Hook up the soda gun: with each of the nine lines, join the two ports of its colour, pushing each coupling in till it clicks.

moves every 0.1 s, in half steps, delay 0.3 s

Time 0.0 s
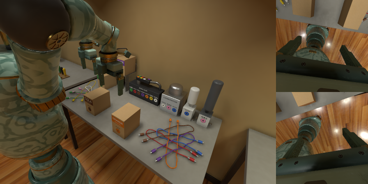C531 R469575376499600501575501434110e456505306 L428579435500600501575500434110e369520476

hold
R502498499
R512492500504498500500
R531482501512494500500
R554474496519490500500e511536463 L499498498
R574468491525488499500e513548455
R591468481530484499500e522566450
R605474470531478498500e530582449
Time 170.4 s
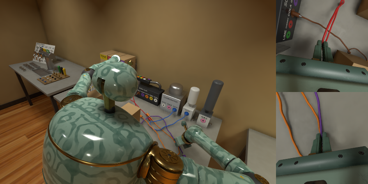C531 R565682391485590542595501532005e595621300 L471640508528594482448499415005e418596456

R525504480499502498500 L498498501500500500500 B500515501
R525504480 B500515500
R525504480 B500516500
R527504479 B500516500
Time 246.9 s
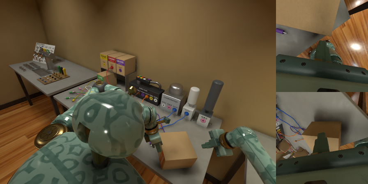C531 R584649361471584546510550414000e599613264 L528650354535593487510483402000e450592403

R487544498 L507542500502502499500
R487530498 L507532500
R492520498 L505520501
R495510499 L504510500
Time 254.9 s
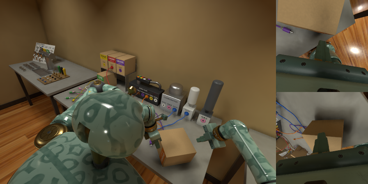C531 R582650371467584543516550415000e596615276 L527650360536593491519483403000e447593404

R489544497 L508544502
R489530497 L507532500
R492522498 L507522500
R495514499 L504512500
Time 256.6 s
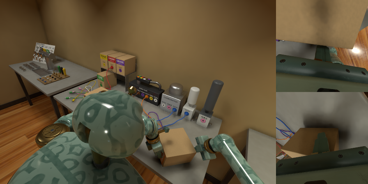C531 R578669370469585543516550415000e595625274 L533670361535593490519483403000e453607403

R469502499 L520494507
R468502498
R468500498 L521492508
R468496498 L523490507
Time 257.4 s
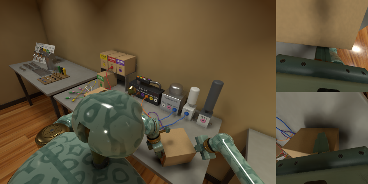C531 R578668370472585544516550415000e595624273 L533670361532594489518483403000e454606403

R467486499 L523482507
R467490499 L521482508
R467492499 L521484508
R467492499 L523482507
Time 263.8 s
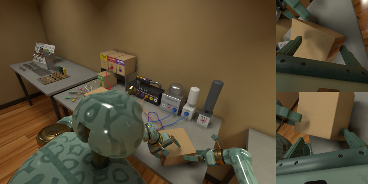C531 R568661358428555543569544557108e590641265 L545658361562578511423563486109e456614401

R482502497 L513500502
L514498504
R482500497 L515496502
hold
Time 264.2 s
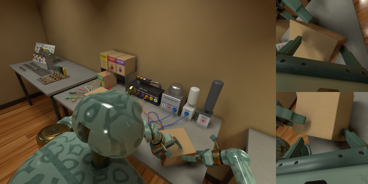C531 R567662359431557545572542556110e590641264 L546660361559580511421560486110e458614400

L514496504
hold
hold
R479500496 L516496504
R476500495 L519494505
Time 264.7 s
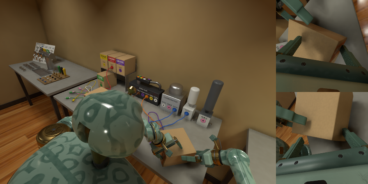C531 R567662359432557546573542555110e590642263 L547660361557581511420558485110e459613400

R475496496 L521490504
R475490496 L520484507
R474482499 L521476508
R473476502 L518468510
R470472504 L516462511
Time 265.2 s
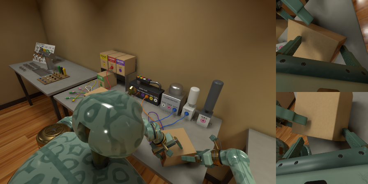C531 R567662359433558547573541554110e590641262 L547660361556582510419557485110e460613400

R469476502 L515466510
R470478501 L517468509
R471482498 L517472509
R471486498
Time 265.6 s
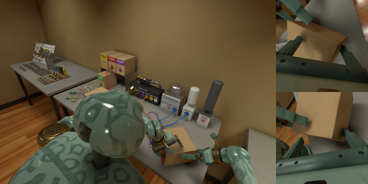C531 R567659359434559547574541553110e591640264 L547658362556582510419557486110e459611400

L516480504
hold
hold
R469486499 L516474507
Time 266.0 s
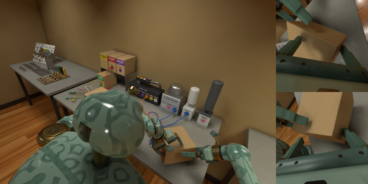C531 R567657360434559546574541553110e591639265 L547656363557582510419557486110e458610401

R470480504 L514468512
R467474508 L514464515
R468472509 L514462520
R469470514 L513458522
R468468517 L514458527
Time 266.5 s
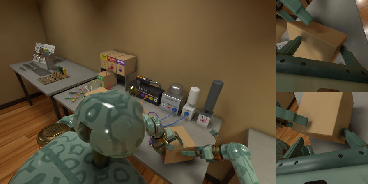C531 R567656361434559546574542553110e591638265 L547654364557582510419557485110e458609401

R467466519 L513458530
R467466522502490508500 L512456532
R466466525 L511456535
R465466528 L511458538
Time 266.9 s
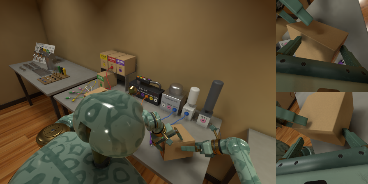C531 R566651365434559546574542553110e591636270 L546649367556582509419557486110e455606402

R466468529 L510460541
R464468530 L509462543
R464470533 L509464543
R464474533 L509466543
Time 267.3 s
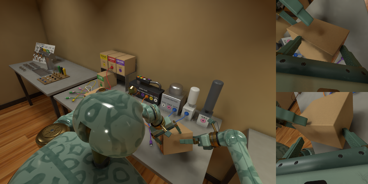C531 R565646371434559547574542553110e591633276 L545644373556582509419557486110e452603404

R464478533 L509470543
R465480535 L509474543
R465484535 L509478543
R466488532 L508482542
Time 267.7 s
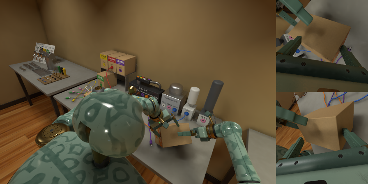C531 R564641379434559546574541553110e589630285 L544639381556582509419557486110e447601405

R466492529 L511484538
R468494528 L511488535
R469496526 L512490532
R468498521 L512492528
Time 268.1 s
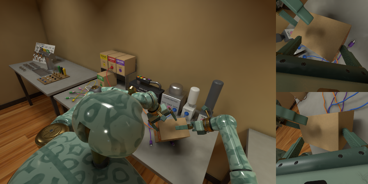C531 R562639387434559547574541554110e586627293 L542637390557582510419557486110e443601406

R469500518 L513494522
R470500513 L516494519
R471500506 L516494511
hold
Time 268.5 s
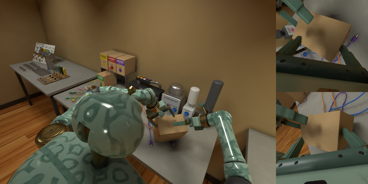C531 R561638393434558547574540554110e583625299 L541636396557582510419557486110e440602407

hold
hold
hold
R474498495 L519492500
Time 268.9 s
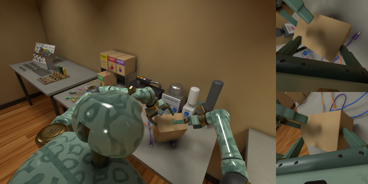C531 R560638396434558547574540554110e582625301 L540636399557582510419557486110e439602407

R471494494 L521488499
R471486494 L522480501
R469476495 L522470498
R468464493 L521460499
R464454491 L519450496502496485500
R462452490505484509500 L514446492502494485500
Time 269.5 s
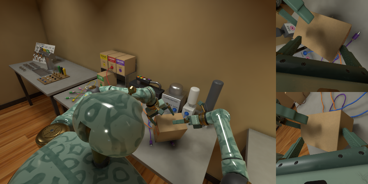C531 R561638396434559547574541553110e582624301 L541636399556582510419557486110e440602407

R459456485505478509500 L512452486504490486500
R457464482505474509500 L509462481504486486500
R453472476506470510500 L505468474504482486500
R452476470506468510500 L504472467504478486500
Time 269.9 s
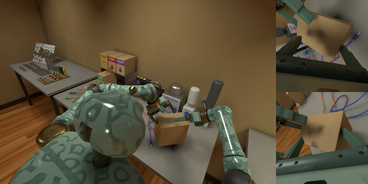C531 R561633395433559545574542553110e583621302 L541631398556582511419557485110e440599407

R450478467505466509500 L503474466505476485500
R452478466505466509500 L504476467505476485500
R451480469504464511500 L503476470505476485500
R453480467504464511500 L504476472505476485500
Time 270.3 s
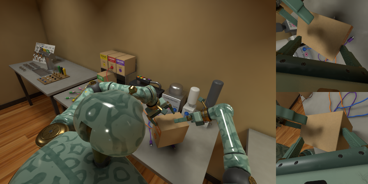C531 R559631391428560536566543561110e583619303 L538629391554583518421556475110e441594406

R454480469505468509500 L506476475505478485500
R455480471505470509500 L507476480508480486500
R457482474504474511500 L507476489508484486500
R462482479503478512500 L511476498508488486500
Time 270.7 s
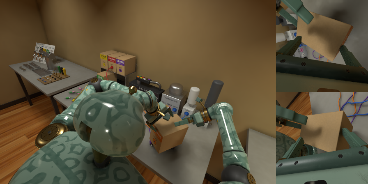C531 R556631386423560524556543571110e582618304 L536629383550583526426557463110e445588404

hold
hold
R466482490503486510500
hold
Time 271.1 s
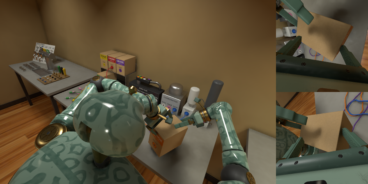C531 R554631383422560518550543575110e581617305 L534629378548583530430556457110e448584402

R467482487
B500500501
B502504509
B504511525
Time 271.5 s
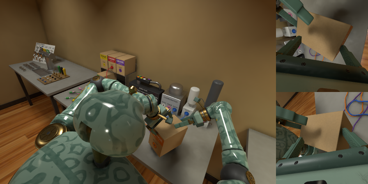C531 R554631383422560518550542576110e581617305 L534629378548583530430556457110e448584402

L509478520 B506518542
B508524555
B509527562
B509528565
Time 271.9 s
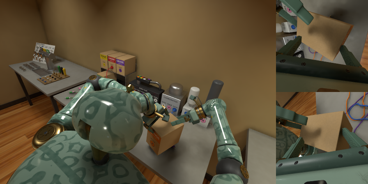C531 R548631390421560514546543578110e579617311 L528629384546583532432556453110e443584404

B508527562
B507524555
B506518542
B504511526
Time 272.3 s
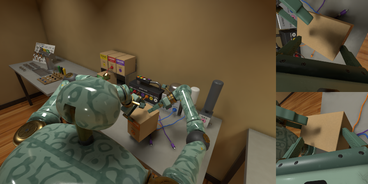C531 R515631416420560498530543585110e563617342 L497629406539583540442556441110e412584408

hold
hold
hold
hold
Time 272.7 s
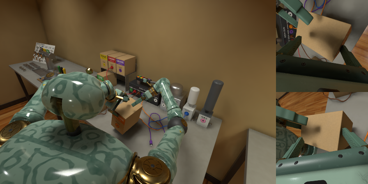C531 R494631427421560489520542588110e548617362 L477629416535583544449556435110e389584408

hold
hold
hold
R475490478 L508484518
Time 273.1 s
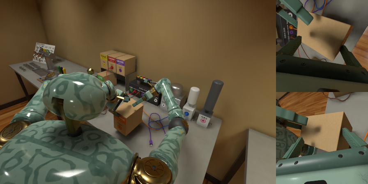C531 R495631427420560490521543588110e548617362 L479629415535583544449556435110e389584408

R473498479499484510500 L508492518513494490500
R473506479497482511500 L510500517513492490500
R473510479 L510502517513492490500
R473512479499484510500 L510504517
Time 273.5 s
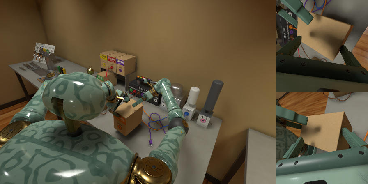C531 R495631427420560490520542588110e548617362 L478630415535583544449556435110e389584408

R474512476 L508504518
R474508476 L508500518
R475504478 L508494518
R473500479 L508492521514496492500
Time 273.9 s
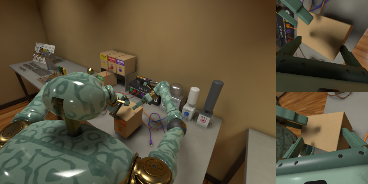C531 R495637427421560488518542589110e546620363 L479636415534583545451556434110e391587409

R472500480 L505494520
R471500482 L503498521
R472498484 L503498521
R475500485 L502500522
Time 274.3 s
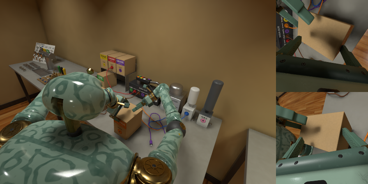C531 R495641427421560488518542589110e546622362 L478638415534583545451557434110e391589409

R474502487 L499504522
R475502489
hold
hold
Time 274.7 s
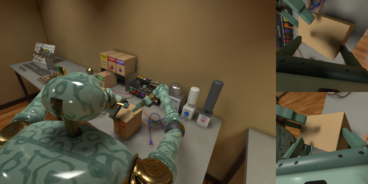C531 R494641427420559488517541589110e545622363 L478639415534582546452557434110e390590409

hold
R479502489 L499502517
R483500494 L495502512
R487498501 L489498504
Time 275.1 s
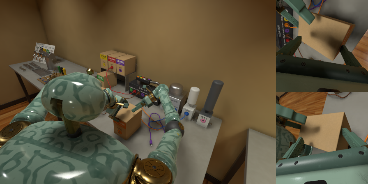C531 R494641427420558488516541590110e544622363 L478639415535582546452558434110e389591409

R493492509 L484490493
R505478516e458466523 L481474479
R516462519500498500500e457456525 L478456474502498499496
R515454517502502496500 L474450480494492501500
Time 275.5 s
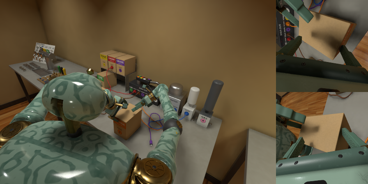C531 R493642429419557485513543589108e542621365 L476639416536580548454560435109e388591409

R514450515507508491490 L466450490485486502491
R513452511510516485500 L456458500476476503500
R512456505515522477488 L447468506466468502489
R513464499517530469500 L442474509459462497500
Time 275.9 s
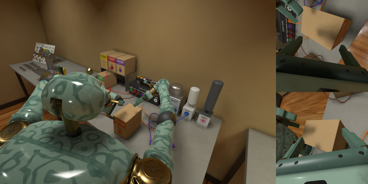C531 R496634433420558485514542590105e535613369 L471630411534581548456559432096e384584408

R513470499518536464489 L437478512456458493490
R515472498514540461500 L438480513456456489500
R516470495511540459492 L443480513458454483492
R515474494506536464500 L450480513464456482500
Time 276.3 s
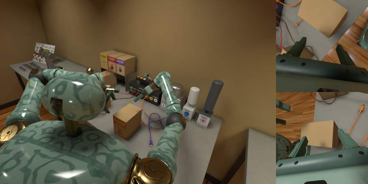C531 R499625434432573507538527588075e545612365 L459623413525592532477537410075e376578404

R513476495503532470497 L458482511471462482497
R511484496501522478500 L472488507480474486500
R507490496499514487500 L481492504488484491500
R503494498499506494500 L492496502494492497500
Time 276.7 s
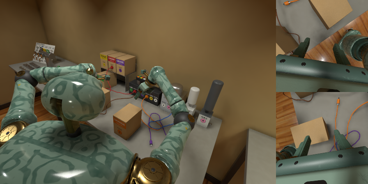C531 R502620433461588528567506574064e552607361 L447619416529595512511509401064e362579400

hold
R502498499500500500500
hold
L499498498 B500500499
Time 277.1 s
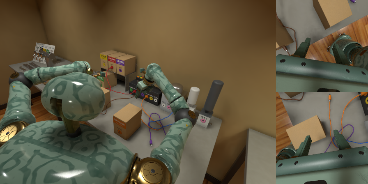C531 R504618433471591531574500568064e552602361 L444618417534594507522500403064e356581398

B502503491
R499500498 B506509476
B511515459
B514519446
B516522438
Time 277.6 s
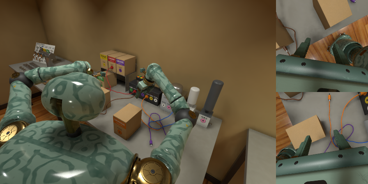C531 R505618432472591531574500567064e553602360 L445618417534594507521500402064e357581399

B518523434
B517522438
B514520445
B511516456
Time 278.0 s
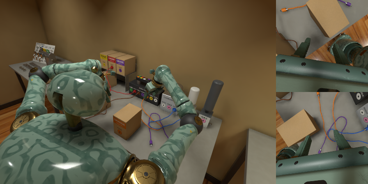C531 R520618429477591535584500555064e557602350 L459618423534594502506500400064e369581419

B507510471
hold
hold
hold
